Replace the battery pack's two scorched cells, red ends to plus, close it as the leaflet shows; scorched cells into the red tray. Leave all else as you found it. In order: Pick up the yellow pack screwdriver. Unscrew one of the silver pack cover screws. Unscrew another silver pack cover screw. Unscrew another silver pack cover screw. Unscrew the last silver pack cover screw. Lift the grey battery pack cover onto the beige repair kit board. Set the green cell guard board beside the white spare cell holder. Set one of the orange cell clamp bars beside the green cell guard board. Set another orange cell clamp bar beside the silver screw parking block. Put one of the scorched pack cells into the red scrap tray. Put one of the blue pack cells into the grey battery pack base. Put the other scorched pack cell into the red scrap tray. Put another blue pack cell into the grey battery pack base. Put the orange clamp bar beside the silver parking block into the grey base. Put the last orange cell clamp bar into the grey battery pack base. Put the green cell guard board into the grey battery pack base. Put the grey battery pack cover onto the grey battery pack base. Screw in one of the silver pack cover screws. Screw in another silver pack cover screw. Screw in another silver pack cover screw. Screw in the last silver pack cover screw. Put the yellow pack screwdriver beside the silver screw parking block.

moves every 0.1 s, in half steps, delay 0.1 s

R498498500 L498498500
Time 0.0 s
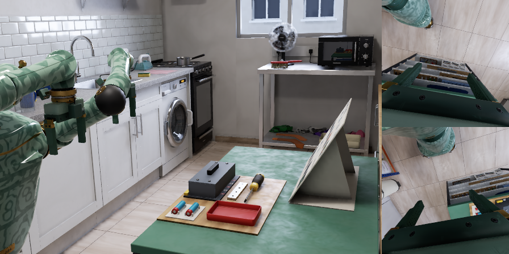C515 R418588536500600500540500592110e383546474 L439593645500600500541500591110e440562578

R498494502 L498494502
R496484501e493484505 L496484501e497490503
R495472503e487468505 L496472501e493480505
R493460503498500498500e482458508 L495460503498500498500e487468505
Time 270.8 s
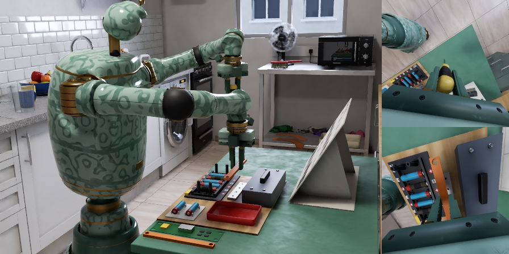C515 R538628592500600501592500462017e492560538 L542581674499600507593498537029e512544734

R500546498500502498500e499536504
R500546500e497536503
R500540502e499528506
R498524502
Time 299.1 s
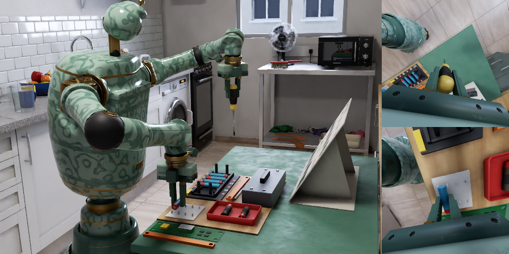C515 R489639554500600500594500465017e450566495 L542581673499600507593498537029e512544734

R526448538500432500500
R541468564500418500500
R551482577498412500500
R553488579500410500500
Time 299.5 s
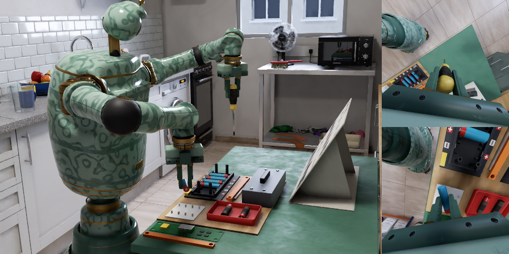C515 R496629564500600500598500519017e460558500 L542581673499600507593498537029e512544733

R553492579500412500500
R551494577500412498500
R544504569500420498500
R535516555502432500500
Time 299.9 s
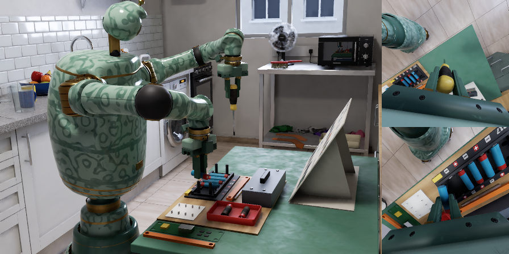C515 R508628580500600499565501576017e478553515 L542581673499600507593498537029e512544733

R522532531502450500500
R510540512500468498500
R502526502500484498500
hold
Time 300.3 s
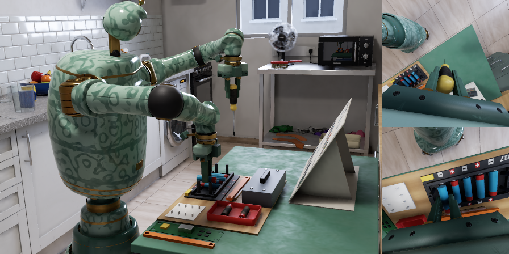C515 R512635587500600499537501593017e485555524 L542581673499600507593498537029e512544733

R498500500
hold
R498500500
R500504498498500498500
R501508496497500495500
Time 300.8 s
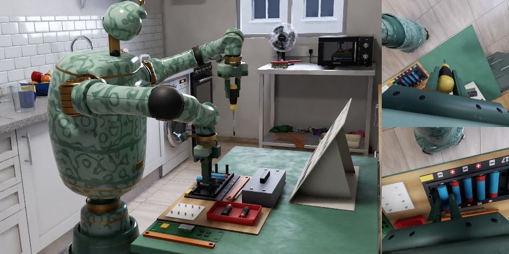C515 R512635587500600499536500593017e485556524 L542581674499600507593498537029e512544734

R503510497497500493500
R502510498496500489500
R500510500496500489500
R498508500
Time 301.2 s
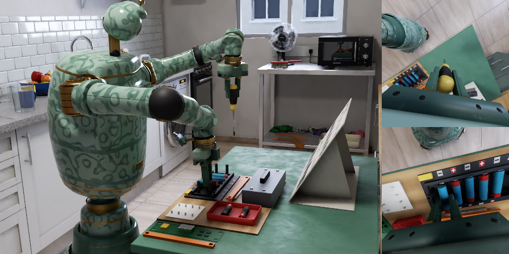C515 R513638586507600497536501593017e485557524 L542581673499600507593498537029e512544734

R498508500
R500506500
R498504500
R496502501
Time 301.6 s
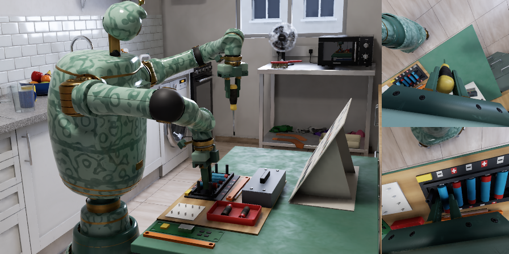C515 R513640586508600496536501593017e485558525 L542581673499600507593498537029e512544734

R496504501
R498506502
R498508502502500502500
R498508502503500507500
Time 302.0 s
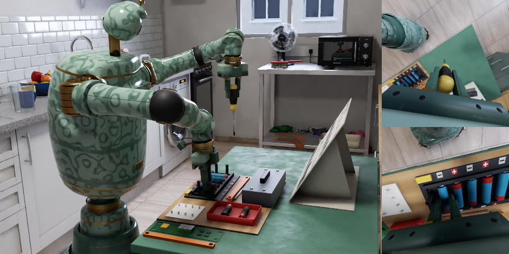C515 R513641586508600496536501593017e486558525 L542581673499600507593498537029e512544734

R498508500504498511500
R498510500506498511500
R500508500504500509500
hold
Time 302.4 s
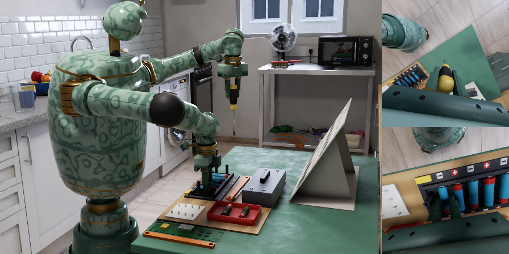C515 R513643586500600500535500594017e485560525 L542581674499600507593498537029e512544734

hold
hold
R500502500502500502510
R500502500502500502504
R500500500500500500500
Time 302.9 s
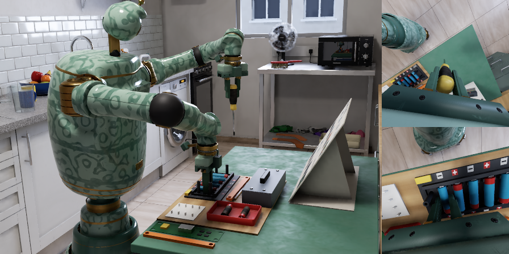C515 R513643586499600500535500593027e485561525 L542581674499600507593498537029e512544733

hold
R498492500
R498476500
R500458500500508500507
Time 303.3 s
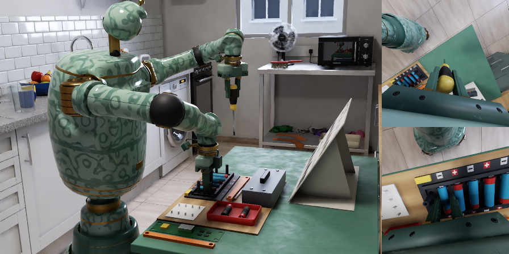C515 R513643586498600500535500594021e485561525 L542581674499600507593498537029e512544734

R500446500500530500500
R508444502500554500500
R525448505498570500500
R543460509498578500500
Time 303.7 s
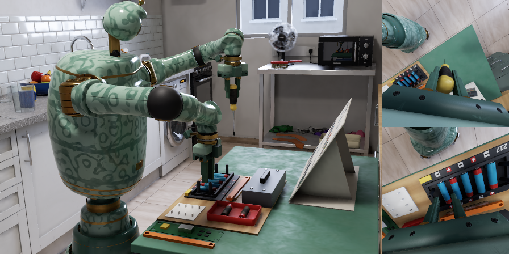C515 R514632586499600501555500583028e484555523 L542581674499600507593498537029e512544734

R554476514500582500500
R561488513500582500500
R563492514500582500500
R563498514500582500500
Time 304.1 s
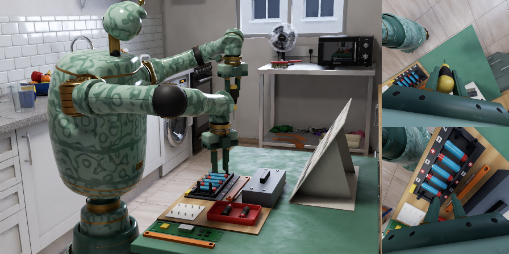C515 R525626589499600500593501536028e488555529 L542581674499600507593498537029e512544734

R561508513498580498500
R551520511498574498500
R529534506500558498500
R512538503500538498500
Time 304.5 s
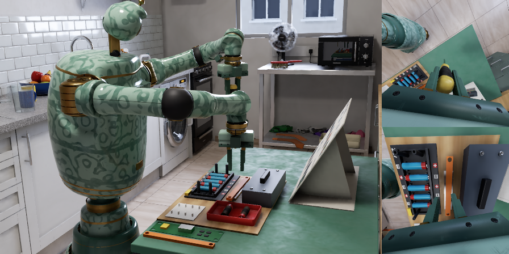C515 R538628591499600500597501476028e492560537 L542581674499600507593498537029e512544733

R504522501498518498500
R500506500
hold
hold
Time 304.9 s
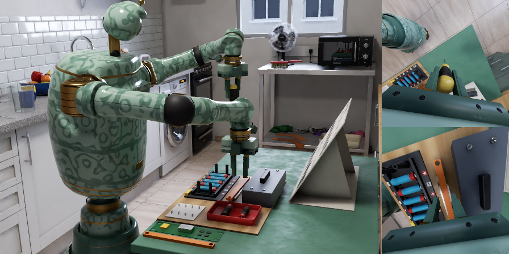C515 R540633592499600500591500459028e492564539 L542581674499600507593498537029e512544733

R498514500
R498530500
R500532502
R500528500
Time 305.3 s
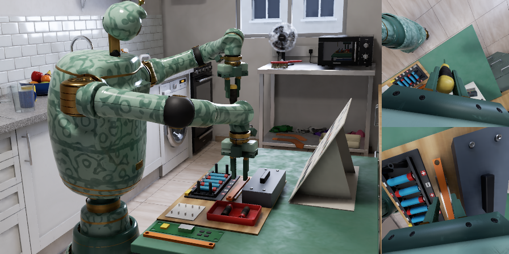C515 R539636591500600500591500460028e492566539 L542581674499600507593498537029e512544734

R498524500502498498500
R498522500
R500512500500500500500
hold
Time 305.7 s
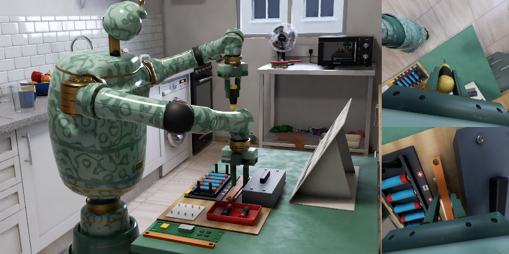C515 R539642591500600501592500460028e492569540 L542581673499600507593498537029e512544734

R498500500
R498500500500500500472
hold
hold
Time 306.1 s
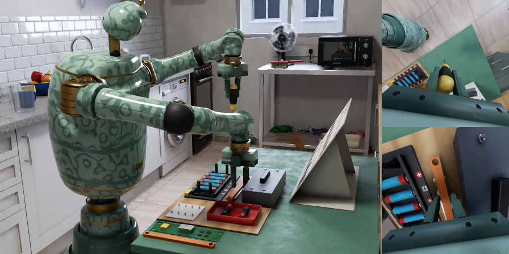C515 R540643592500600500592500460028e492569540 L542581674499600507593498537029e512544734

hold
hold
hold
R498486500
R498472500
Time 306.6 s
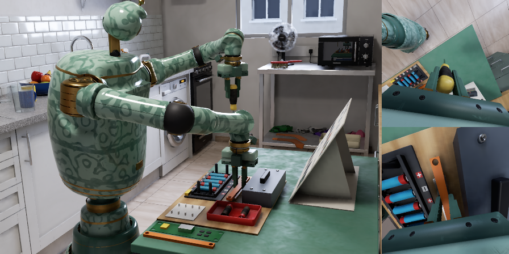C515 R539643592500600500592501460017e492570540 L542581674499600507593498537029e512544734

R498452500
R495436503498498500500
R474430517496496501500
R450436532495496503500e500466498
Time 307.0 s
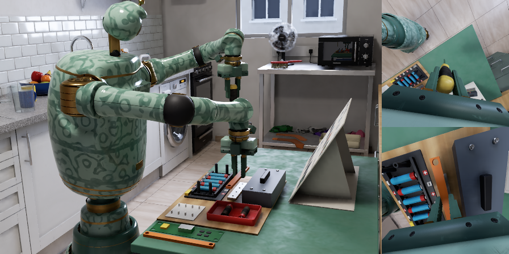C515 R539631592500600499592500461017e492563539 L542581673499600507593498537029e512544734

R436464541497496503500
R435496543497496503500
R454520531
R476532515
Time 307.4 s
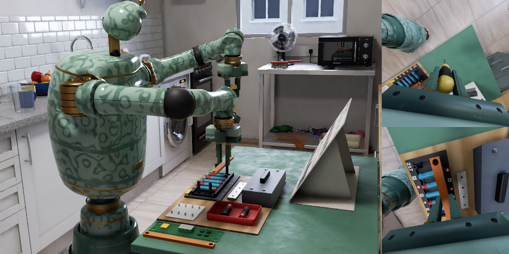C515 R526626601499600497593500464017e492559539 L542581674499600507593498537029e512544734

R490522506
hold
R498500500
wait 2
R498502498498498500500
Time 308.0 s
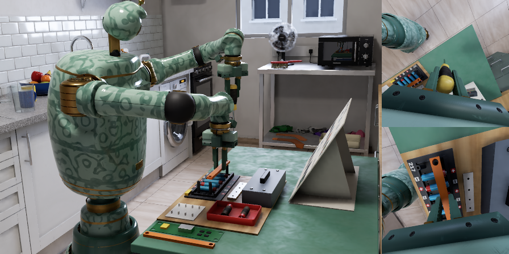C515 R524630602498600497593500464017e493562540 L542581674499600507593498537029e512544733

R499504496
R498504498
R498502498
R498500500498500502500
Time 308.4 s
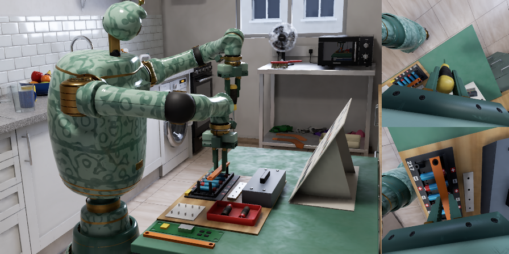C515 R524631602498600496594500465017e493562540 L542581674499600507593498537029e512544734

R498500500
R498502502
R500504500
R500504500
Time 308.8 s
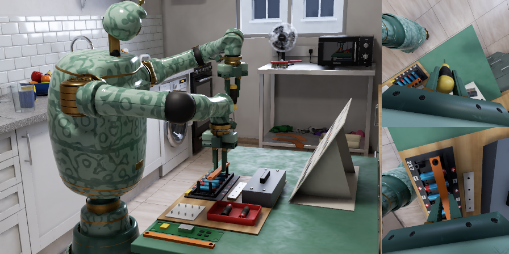C515 R524631602498600496593500464017e493562540 L542581674499600507593498537029e512544734

R500504500
R500504500
R498504500502500498500
R498504500505500497500
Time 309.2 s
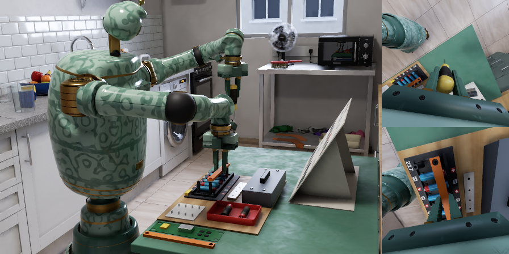C515 R524632602498600495593501464017e493562541 L542581674499600507593499537029e512544734

R500504498505500497500
R500502500
R498502500502502498500
R498504500
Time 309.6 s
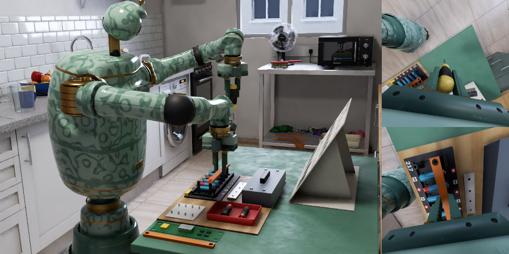C515 R524633602499600497593500465017e492564540 L542581674499600507593498537029e512544734

R498504500504500499500
hold
hold
R500502500502498500500
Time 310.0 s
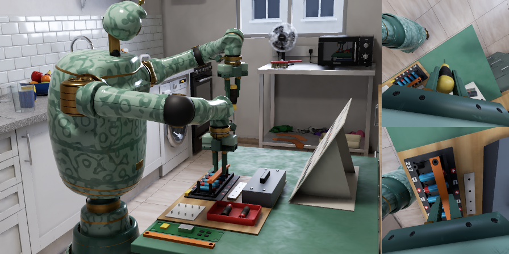C515 R524633602499600498593500464017e492564539 L542581674499600507593498537029e512544734

hold
R500502500502498500500
R500502498502496500500
R500502500502498498500
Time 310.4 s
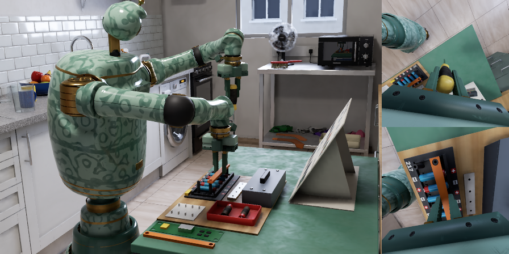C515 R524633601499600498594501465017e492564539 L542581674499600507593498537029e512544733

hold
R498502500500502498500
R496502501502504498500
R496502501502504500500
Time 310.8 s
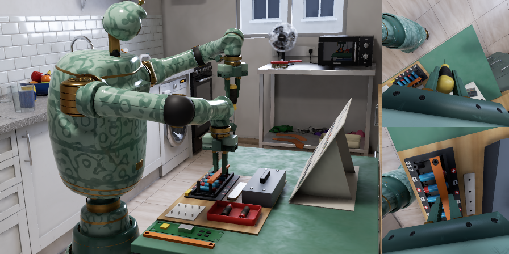C515 R524633601499600498594500465017e492564539 L542581674499600507593498537029e512544734

hold
hold
hold
R500498500500498500500
R500500500
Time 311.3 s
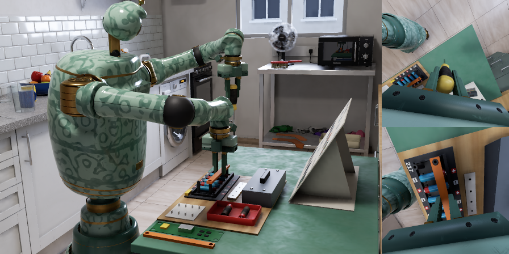C515 R524633602499600499593501464017e492565539 L542581674499600507593498537029e512544733

hold
hold
hold
R500502500500498498500
R500506500
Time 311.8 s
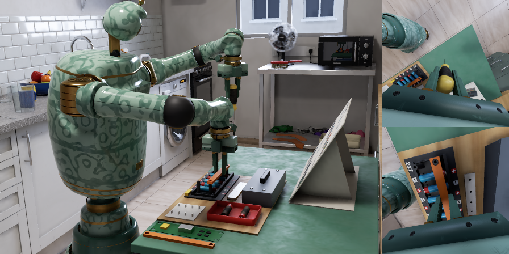C515 R524634602499600499593501464017e492565539 L542581674499600507593498537029e512544733

R500508498502500498500
R500510498
R500510500
R500510500
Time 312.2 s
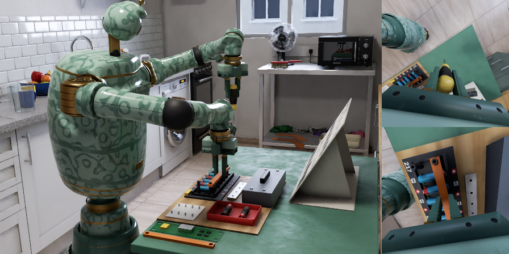C515 R524636602500600501593501464017e492566538 L542581674499600507593498537029e512544734

R500510500
R500508500
R500508500
R500510500
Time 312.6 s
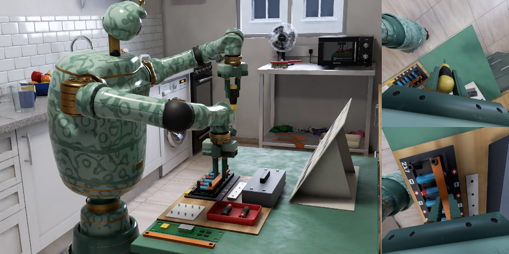C515 R524638602500600500593501464017e492567538 L542581674499600507593498537029e512544734

R500508500
R500500500500500500500
R498498498
hold
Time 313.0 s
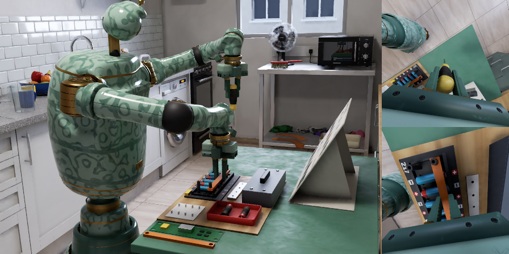C515 R524639602500600501593500464017e491568538 L542581673499600507593498537029e512544733

hold
hold
hold
R500500500500498500511
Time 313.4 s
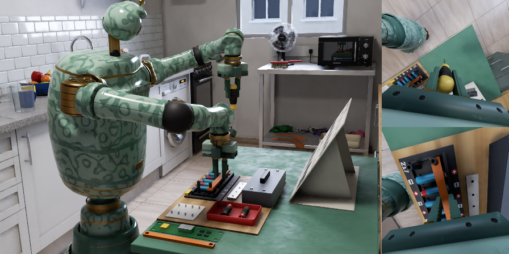C515 R524639602500600501593500464017e491568538 L542581674499600507593498537029e512544734

hold
hold
R498492500
R498480500
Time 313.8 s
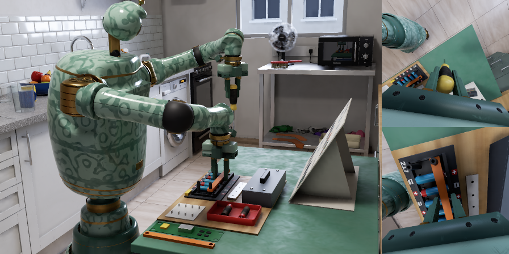C515 R524639601500600501594501465028e491568538 L542581674499600507593498537029e512544734

R498462498500506500500
R497444495500516500500
R487448466500530500500
R473470427500544502500
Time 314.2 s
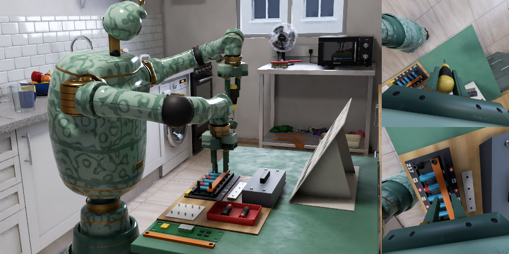C515 R524629600500600501590500457028e491563537 L542581674499600507593499537029e512544734

R465492396500552502500
R463506388500554502500
R461512387498554502500
R461514387498554502500
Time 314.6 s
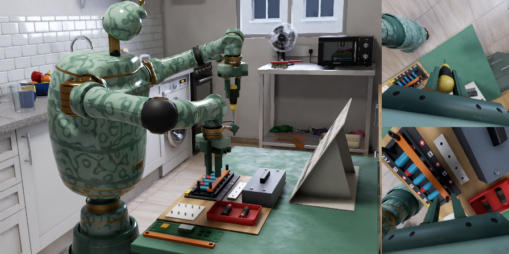C515 R516628578500600501567501426028e481562519 L542581673499600507593499537029e512544734

R459514385500556502500
R459514385500556500500
R461512387498554500500
R461514387498554502500
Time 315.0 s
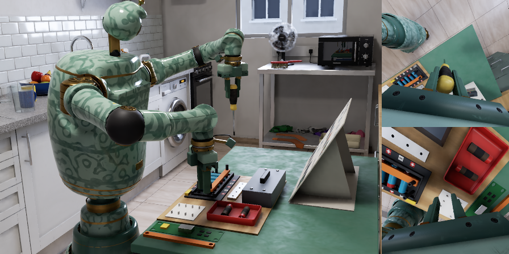C515 R508631553501600501531501405028e462564501 L542581673499600507593499537029e512544734

R461514387500554502500
R461512387500554502500
R461512387498554502500
R462512390498552500500
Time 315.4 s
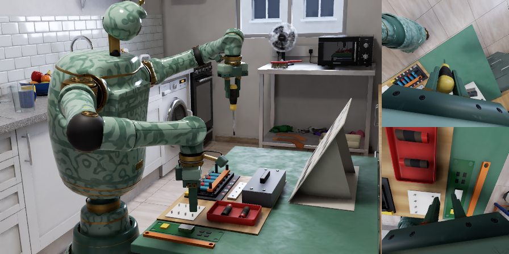C515 R500634529500600501490501401028e441565492 L542581673499600507593498537029e512544734

R467510405498542500500
R474508429498528500500
R485504458500516500500
hold
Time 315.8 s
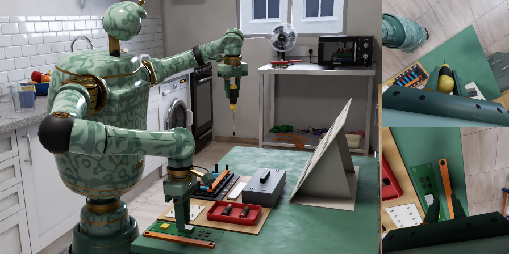C515 R493636510500600500463500407028e426564489 L542581673499600507593498537029e512544734

R498500498
R500500500498500502500
hold
R500498502500500500500
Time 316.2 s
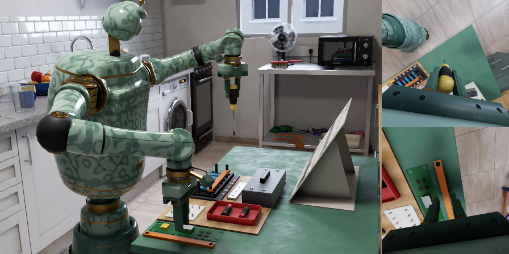C515 R493636509500600500461500408028e425564489 L542581673499600507593498537029e512544734

R498508502
R498526502
R498534502
R498530502
